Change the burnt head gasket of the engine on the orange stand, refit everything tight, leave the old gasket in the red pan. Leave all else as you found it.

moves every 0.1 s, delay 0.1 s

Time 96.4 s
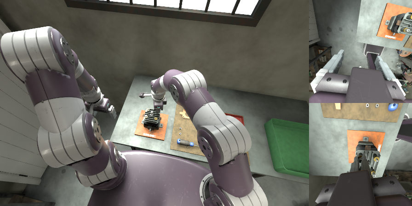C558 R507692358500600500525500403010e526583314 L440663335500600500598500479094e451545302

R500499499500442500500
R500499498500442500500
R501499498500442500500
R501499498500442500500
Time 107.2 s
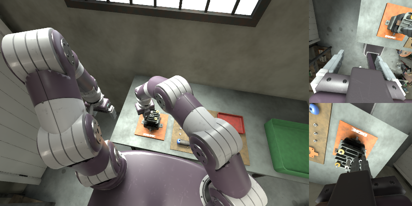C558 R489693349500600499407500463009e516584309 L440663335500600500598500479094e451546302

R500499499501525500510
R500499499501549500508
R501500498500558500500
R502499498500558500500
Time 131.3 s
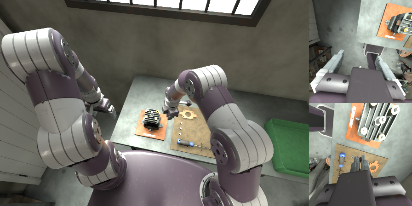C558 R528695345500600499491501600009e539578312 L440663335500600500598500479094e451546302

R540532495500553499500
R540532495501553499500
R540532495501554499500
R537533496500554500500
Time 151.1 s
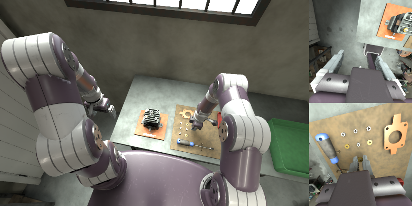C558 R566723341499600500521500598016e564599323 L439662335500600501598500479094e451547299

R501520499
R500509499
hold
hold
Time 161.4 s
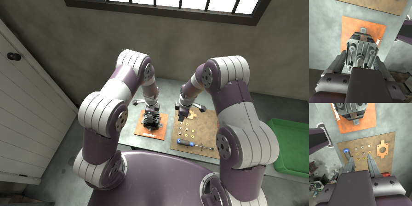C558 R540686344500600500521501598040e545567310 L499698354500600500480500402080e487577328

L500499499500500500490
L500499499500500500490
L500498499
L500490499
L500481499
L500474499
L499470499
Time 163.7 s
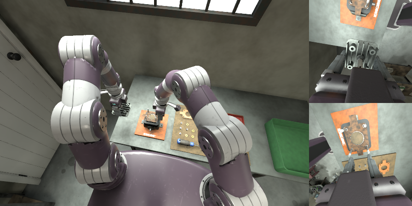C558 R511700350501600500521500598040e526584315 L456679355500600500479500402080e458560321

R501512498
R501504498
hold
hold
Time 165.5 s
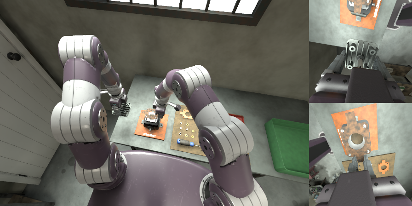C558 R512690351500600500521500598020e529574311 L456679355500600500479500402080e458560321

R537482500500530500500
R548491501500539501500
R553497502500543500500
R554501502500544500500
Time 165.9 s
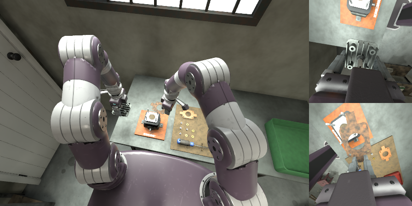C558 R528683351499600501563500578020e540569311 L456679355500600500479500402080e458560321

R553503502499544500500
R552506502500544499500
R553509502500545499500
R552512501500544499500
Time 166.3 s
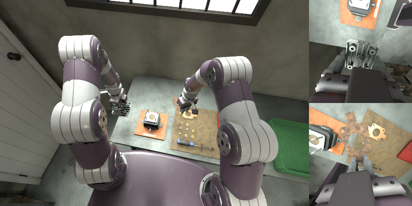C558 R550685353500600500597500523020e554570313 L456679355500600500479500402080e458560321

R551515501500544499500
R551517502501545499500
R551518503501545500500
R550518502501544500500
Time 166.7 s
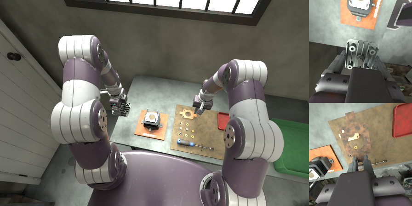C558 R571692354500600500591500458020e567577316 L455679355500600500479500402080e458560321

R551519502500544499500
R551519502500544499500
R551519502501545499500
R551518502501545499500
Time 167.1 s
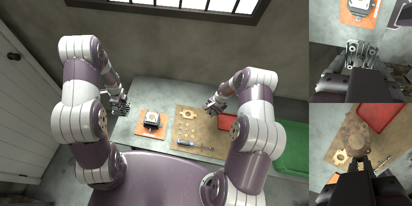C558 R593700355499600499546499411020e581587317 L455679355500600500479500402080e458560321

R549519502501543499500
R546523503501537499500
R542528502500529499500
R531527501500517498500
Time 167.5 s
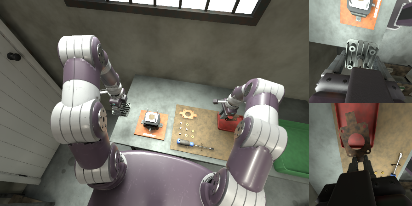C558 R613710356499600499489499401020e593602316 L455679355500600500479500402080e458560321

R518522500
R508512500
R502504499
hold
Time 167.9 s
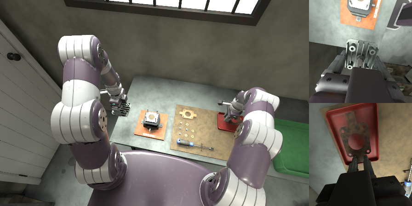C558 R620718357500600499479499402020e595609315 L455679355500600500479500402080e457560321

hold
hold
hold
R499499499
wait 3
R496504500501500500500
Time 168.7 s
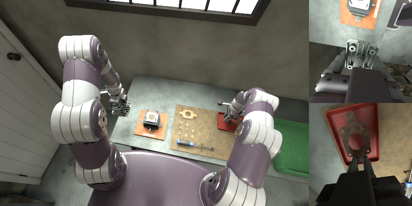C558 R620718357500600499480499402020e595609316 L455679355500600500479500402080e458560321

R493511500
R495518499501500500500
R498521499
R499517499
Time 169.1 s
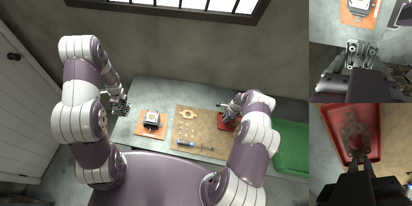C558 R618724357500600500480500402020e594616316 L455679355500600500479500402080e458560321

R499511499
R500505499
hold
hold
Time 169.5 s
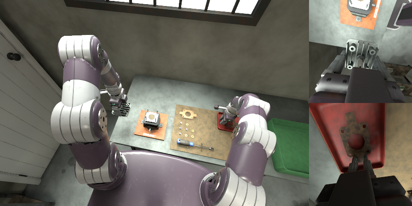C558 R618729357500600500480500402020e594619316 L455679355500600500479500402080e458560321

hold
R499499499500500500530
hold
hold
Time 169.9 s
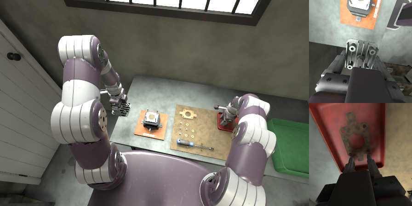C558 R618729357500600500479500402050e594619316 L455679355500600500479500402080e458560321

hold
R500497499
R500489499
R500479499500497500500
R499469499500483500500
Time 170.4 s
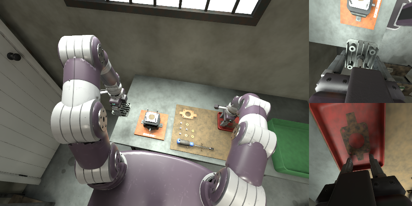C558 R618726357500600500480501402050e594614316 L455679355500600500479500402080e458560321

R496466499499468500500
R486474503499457500500
R475486506499451501500
R468494507499449501500
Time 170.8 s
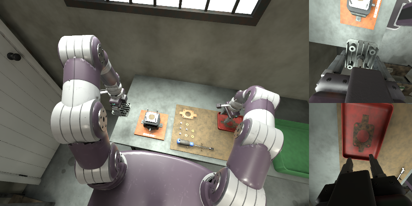C558 R614714358500600500530500405050e591604317 L455679355500600500479500402080e458560321

R465497509500449500500
R463499509500449500500
R463499508500449500500
R464499508500449500500
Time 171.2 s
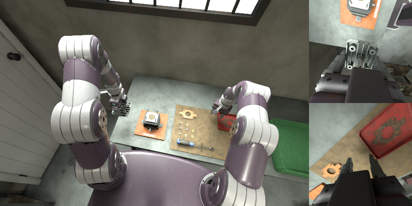C558 R599714362500600500588500452050e582602321 L455679355500600500479500402080e458560321

R464499509500449501500
R465499509500450501500
R464499509500449500500
R464500509500449500500
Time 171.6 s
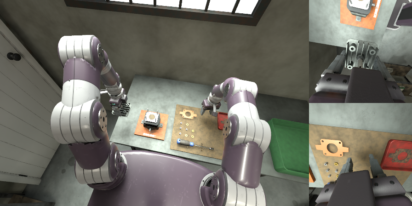C558 R584714366500600500596500526050e572601323 L455679355500600500479500402080e458560321

R464500509500450500500
R466503508500450500500e479505508 Le500500499
R468505508500452501500
R474506506500462501500
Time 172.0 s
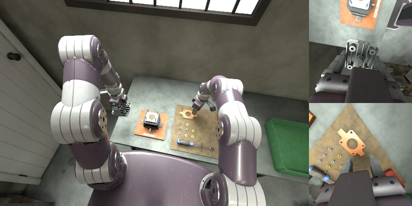C558 R569715370501600499552500586050e562604326 L456679355500600500479500402080e458561321

R482504504501473500500
R491502501501486500500
hold
hold
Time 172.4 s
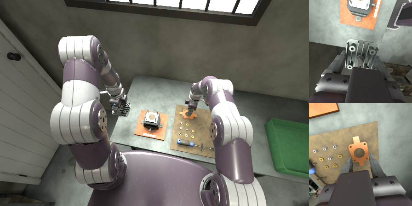C558 R562717372501600500520500598050e559605327 L456679355500600500479500402080e458561321

hold
hold
hold
R501499499
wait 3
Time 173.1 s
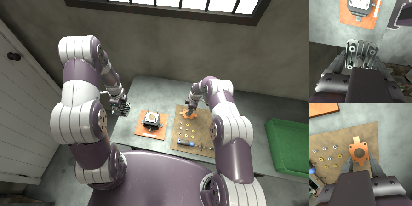C558 R562717372501600500521500598050e559605327 L455679355500600500479500402080e458561321

R501499498500500500534
hold
hold
R500499499
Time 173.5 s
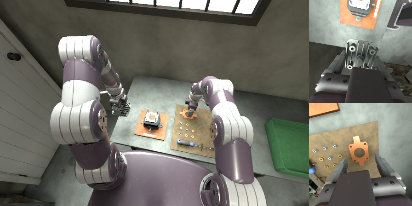C558 R562717372501600500521500598084e559605327 L455679355500600500479500402080e458561321

R500503498
R499509496500500501500
R500517496
R500522498
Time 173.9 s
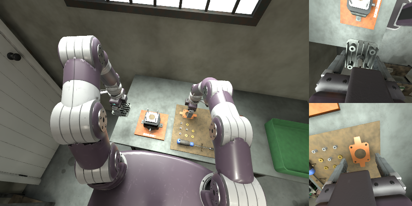C558 R562721371500600500521500598084e560609327 L456679355500600500479500402080e458561321

R500522498
R500517499
R501510499
hold
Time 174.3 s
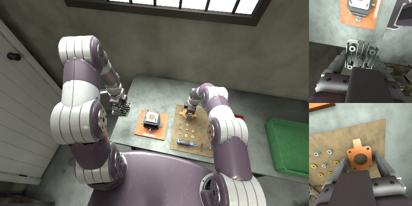C558 R562729371500600499521501598084e560617327 L455679355500600500479500402080e458561320

hold
R500499499
hold
R500499499500500500475
hold
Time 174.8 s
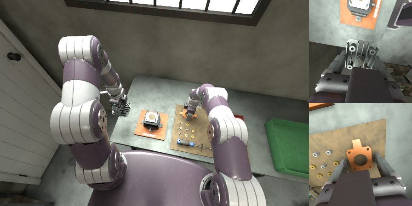C558 R562729371500600500521500598069e560617327 L455679355500600500479500402080e458561321

hold
hold
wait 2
R500494499501500500490
R500485499
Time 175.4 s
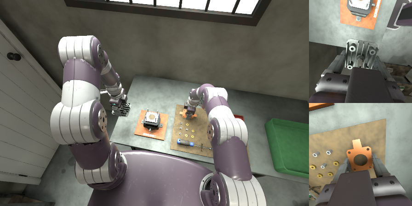C558 R562728371500600500521500598065e559616327 L455679355500600500479500402080e458561321

R500473498
R500460497
R494453496
R483454494
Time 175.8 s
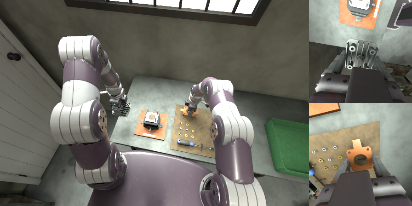C558 R561713371500600501521499598065e559601326 L455679355500600500479500402080e458561321

R473459491
R465463488
R461467487
R460469487
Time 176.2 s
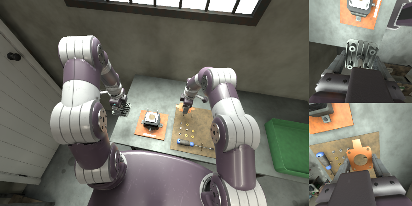C558 R545696366500600501521499598065e550585322 L456679355500600500479500402080e458561321

R459471487
R457474486
R455479485
R453484485
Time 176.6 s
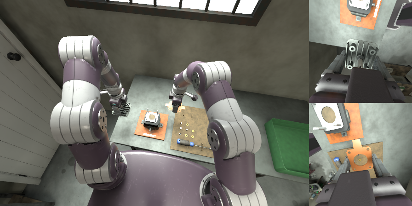C558 R529687362500600501521499598065e539576316 L456679355500600500479500402080e458561321

R452490485
R451495484
R452498485
R454501486
